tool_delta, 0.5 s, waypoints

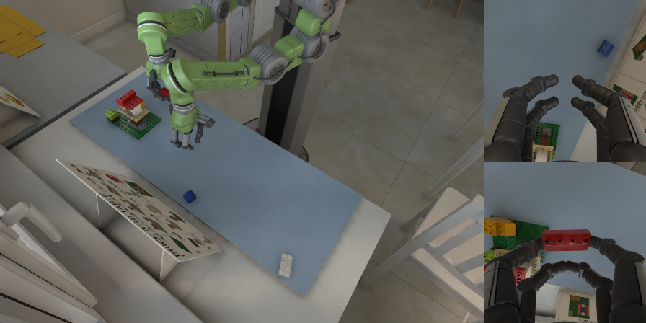R -223 759 819, 1 100 0, 94 -1 -34, 56, tips 18 -34 146, 18 38 146, -18 5 139, -18 -5 139. L -123 758 616, 0 100 1, -43 1 -90, 19, tips 18 17 146, 18 -17 147, -18 -17 147, -18 17 147. Base. Camera 919, 5 81 58, 100 -6 0

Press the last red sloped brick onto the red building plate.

R467463461501501396486t500537486i500447477m500482489r500518490 L499500500500500501501t500500500i500500499m500499500r500500500 B500500500
